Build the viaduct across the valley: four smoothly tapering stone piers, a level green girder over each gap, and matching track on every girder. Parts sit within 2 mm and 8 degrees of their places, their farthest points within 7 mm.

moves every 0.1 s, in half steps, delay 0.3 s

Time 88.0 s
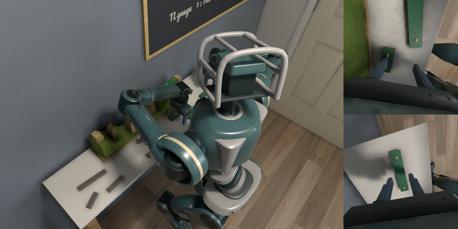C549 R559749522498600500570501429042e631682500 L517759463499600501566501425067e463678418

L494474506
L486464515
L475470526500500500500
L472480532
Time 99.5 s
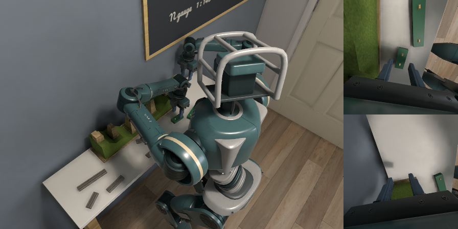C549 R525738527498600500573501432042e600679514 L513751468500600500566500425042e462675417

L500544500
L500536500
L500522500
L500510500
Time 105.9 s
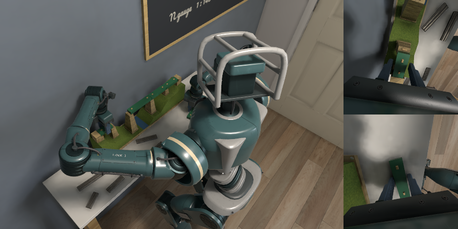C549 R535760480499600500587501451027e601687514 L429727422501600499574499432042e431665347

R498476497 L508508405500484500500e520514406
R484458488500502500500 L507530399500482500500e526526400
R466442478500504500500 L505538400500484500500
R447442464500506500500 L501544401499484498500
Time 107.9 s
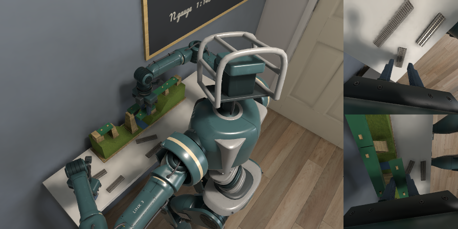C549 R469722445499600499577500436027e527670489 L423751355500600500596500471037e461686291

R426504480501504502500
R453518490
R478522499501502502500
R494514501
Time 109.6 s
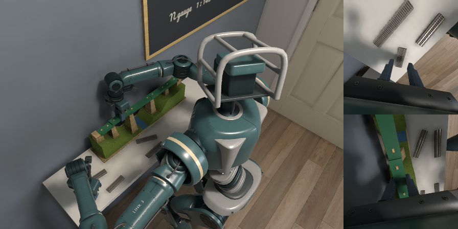C549 R444726438500600498573499432027e513675469 L423751355500600500596500471037e461686291

R501518502e501500502
hold
hold
hold
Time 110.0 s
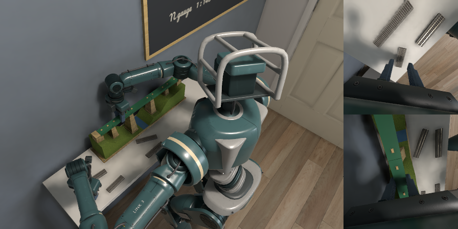C549 R444727438499600498573500432027e513675470 L423751355500600500596500471037e461686291

R500510500 L498512501
R500504500499500498515 L498526501
R500502500 L498540501
L500546500
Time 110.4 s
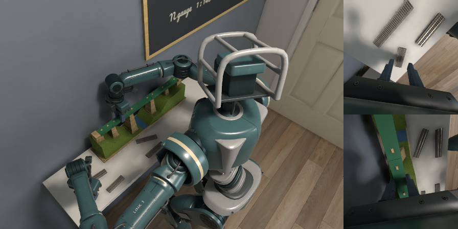C549 R444727438499600498573500432027e513674470 L423751355500600500596500471037e461686291

L500538500
R500498500 L500522500500500500463
R500490500 L500510500
R502478499
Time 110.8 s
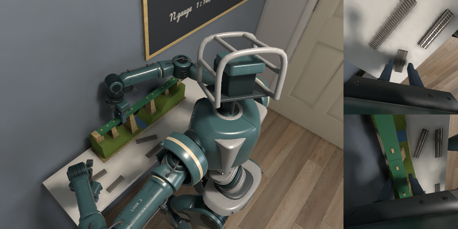C549 R444728438499600498573499432042e513675470 L423760355501600500596499471037e459685293

R512460493
R526452485
R550476471
R571510459502500499495 L500498500
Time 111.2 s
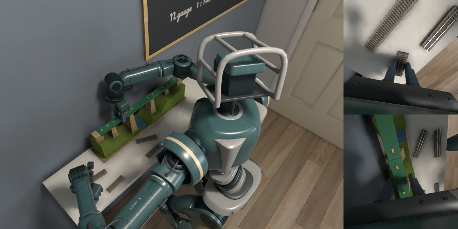C549 R444725438499600498573499432042e513673469 L423762355500600500596499471023e458685293

R578534455e518506536 L500488500
R576546456e515510530 L500474504500502500500e504506495
R576554459500500500500 L508456526500506500500
R573560463 L515442547500512500500
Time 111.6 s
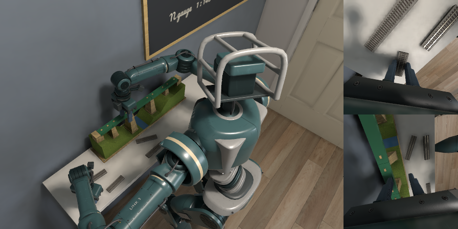C549 R457721430499600499573500432037e518671477 L423762355501600500596499471023e458685293

R568564470 L524436567500516500500
R564570475 L527434579500516500500
R555566483 L525436585499516498500
R543558487e501524506 L523438588499516498500
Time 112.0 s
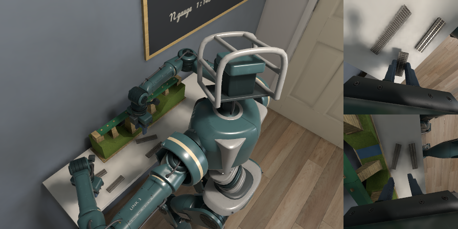C549 R472732423499600499573500432037e520674481 L424753360500600500594500466023e457685294

R526542492e501514502 L515440591500518500500
R511526496 L509442592502518499500
R504514500500502500500 L504442595502516499500e456450585
R502504499 L499444595500516500500e464446590
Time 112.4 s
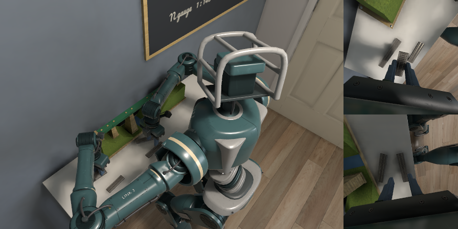C549 R484746418499600499573500432037e521681483 L430739379501600499589499455023e445678306

R500500500500500500500 L495446595501516502500
L493452596500516500500
L493468592502516499500
L496486581502514499500
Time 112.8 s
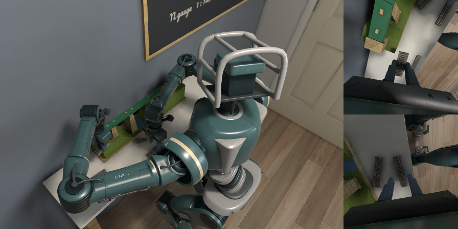C549 R485750418499600499572500431037e521682483 L431726399501600499583499444023e436668325

L497504550501510502500
L497516523501506502500
L497514506
hold
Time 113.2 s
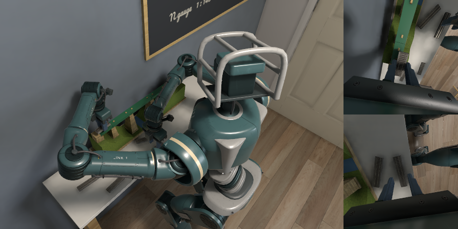C549 R485750418499600499573500431037e521682483 L429719421501600499575499434023e432661347

hold
hold
L502506499
L502510499
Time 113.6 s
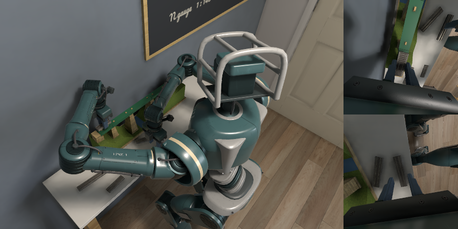C549 R485750418499600499573500431037e521682483 L429721422500600500574500432023e431662347

L502514499
L500514500
L500514500
L500512500
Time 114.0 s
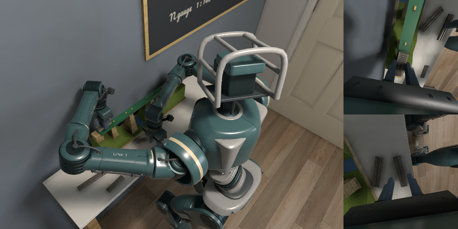C549 R485750418499600499573500431037e521682483 L429722422500600500574500432023e431662347

L500510500
L499512498
L501516497
L501516497
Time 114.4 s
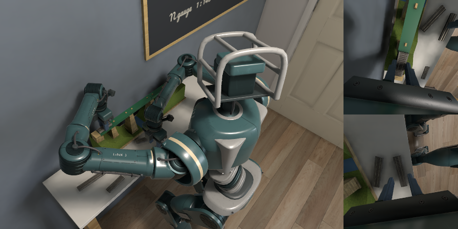C549 R485750418499600499573500431037e521682483 L429725422500600500574500432023e431664347

hold
L501518497
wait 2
R498512501 L502510499
R498524501 L500502500499500498514
R500538500
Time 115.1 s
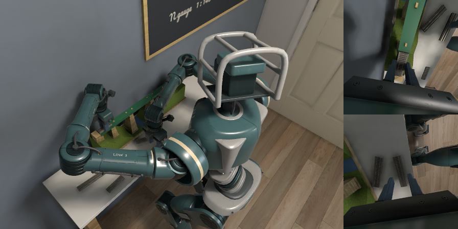C549 R485750418499600499573500431037e521682483 L429725422500600500574500432023e431664347

R500546500 L500500500
R500536500
R500522500500500500463 L500496500
R500510500 L500488500
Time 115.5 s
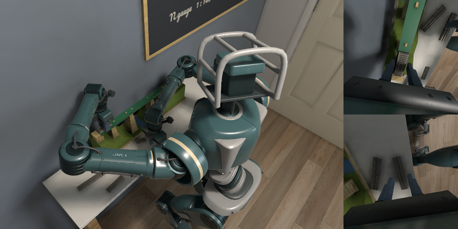C549 R485755418499600499573500431037e521685483 L429726422500600500574499432036e431664348

L499478494500502500500
L493472472
L485472446500502500500e509494447
L479486422500504500500e513504426
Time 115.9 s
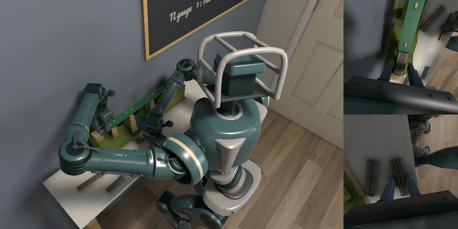C549 R485760418500600499573500431026e521689482 L429725422500600500574499432037e431664347

L475506408500506500500e517520414
R500490500 L474520402500506500500e523530411
R500474500 L475528404500504500500
R496450500 L476540410498504501500
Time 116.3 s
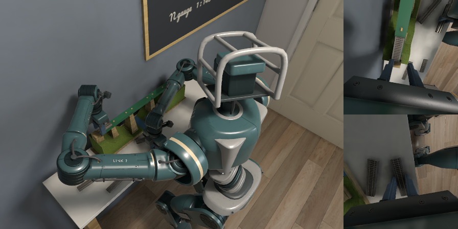C549 R485760418499600499573500431023e521689482 L426720409500600500572500430037e434665331

R489430502 L478556418497504499500
R474418508e498454501 L483572434499504498500
R459414512e497450495 L487584450500504500500
R442420519 L491584468498504501500
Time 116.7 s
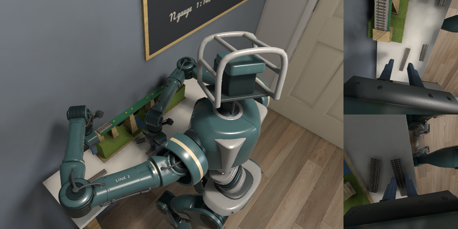C549 R485754418499600499573500431023e521685483 L421726390500600500570500428037e438671317

R432430525 L495576482498504501500
R425438534 L498552492
R422444540 L501532497500502500500
R419450544 L500516500
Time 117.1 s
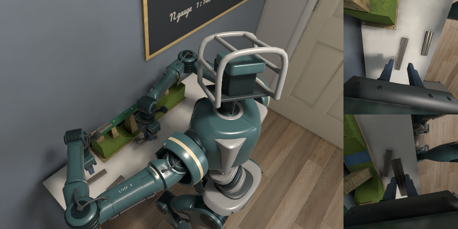C549 R476736421499600499573500431023e520676482 L418743379501600499567499426037e443678309

R420456546
R428464544
R437474539e483486462
R456492528
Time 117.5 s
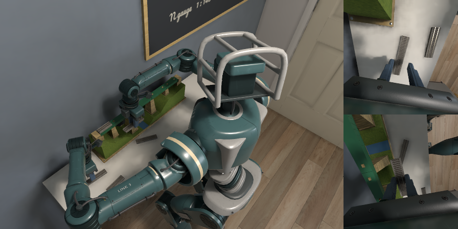C549 R459723429500600499573499431023e517671477 L418751378501600499566499425037e443679309

R476508514
R490512506
R497504502
hold
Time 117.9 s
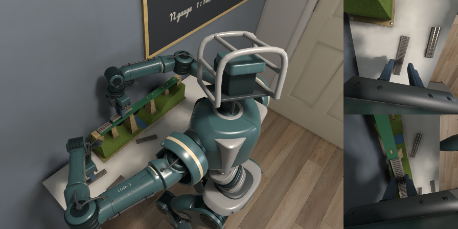C549 R446718437500600499573499431023e514669469 L418751378501600499566499425037e443679310

hold
hold
R500504500500498500500
R502510499
R502514499
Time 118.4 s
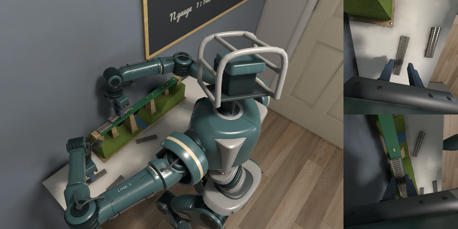C549 R444719438499600499573500431023e513670468 L418751378501600499566499425037e443679310

R500514500
R500512500
R500512500
R500512500
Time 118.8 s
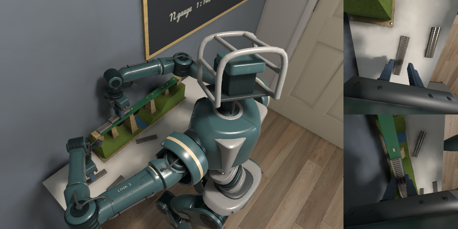C549 R444721438499600499573500432023e513671469 L418751378501600499566499425037e443679310

R500512500
R500514500
R500516500
hold
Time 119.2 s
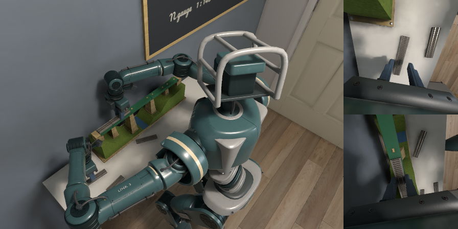C549 R444723438499600499573500432023e513672469 L418751378501600499566499425037e443679310

R500518500
hold
L498500501
R500516500 L498502501
R500510500 L498512501
R500502500500500500514 L498526501
L498540501
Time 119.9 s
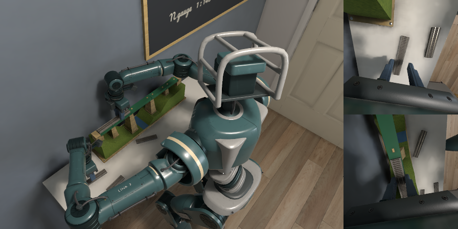C549 R444723438499600499573500432023e513673469 L418751378501600499566499425037e442679310

L500546500503500501500
L500536500
R500496500 L500522500500500500463
R501486502
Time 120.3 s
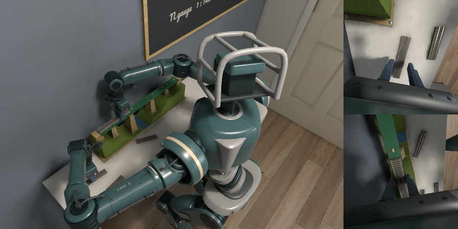C549 R444724438499600499573500432037e513673469 L418758378501600499566499425037e442680311

R506476503 L500502500
R531468514 L500500500
R557470527e540474565
R579484542
